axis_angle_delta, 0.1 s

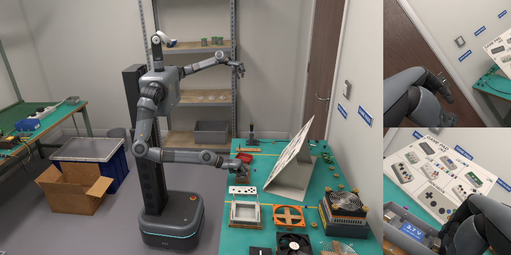R 569 -335 44, 51 7 -86, 86 1 51, 0, tips 23 43 81, 23 47 124, 6 44 75, -13 40 67. L 498 421 356, 37 -22 -90, -86 27 -42, 7, tips 16 -29 124, 25 -63 125, 6 -44 75, -13 -40 67. Base. Camera 647 -1534 910, -24 87 -44, 97 23 -8

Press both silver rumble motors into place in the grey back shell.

right position: 0.7 0.1 -0.2; thumb: 0.1 0.1 0.0; index: 0.0 0.1 0.0; middle: 0.0 0.0 0.0; ring: 0.0 -0.1 0.1
left position: -0.1 0.1 0.0; gripper: 0.7; thumb: 0.0 0.0 0.0; index: 0.0 0.1 0.0; middle: 0.0 0.0 0.0; ring: 0.0 0.0 0.0
base: 0.0 0.0 0.0
